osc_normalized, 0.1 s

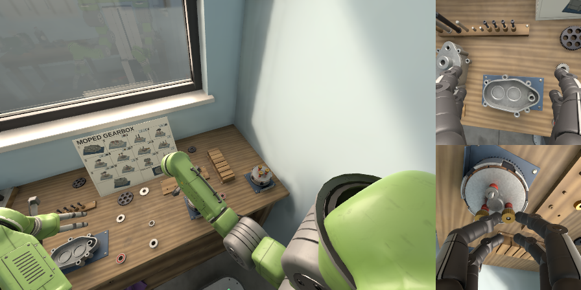R 501 -115 104, 13 -28 -95, 91 41 0, 16, tips 19 -16 147, 18 17 147, -18 15 147, -18 -15 147. L 511 393 165, 40 14 -91, 3 -99 -15, 126, tips 18 74 147, 18 -74 147, -18 -74 147, -18 74 147. Base. Camera 106 -32 781, 64 -28 -72, -41 -91 0

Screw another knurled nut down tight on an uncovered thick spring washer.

[-0.016, -0.005, 0.000, 0.004, 0.003, -0.243, 0.99, 0.000, 0.053, -0.024, 0.000, -0.070, -0.042, 0.000, -0.069, -0.037, 0.000, 0.069, -0.037, 0.000, 0.000, 0.000, 0.000, 0.000, 0.000, -1.00, 0.000, 0.000, 0.000, 0.000, 0.000, 0.000, 0.000, 0.000, 0.000, 0.000, 0.000, 0.000, 0.000, 0.000, 0.000]
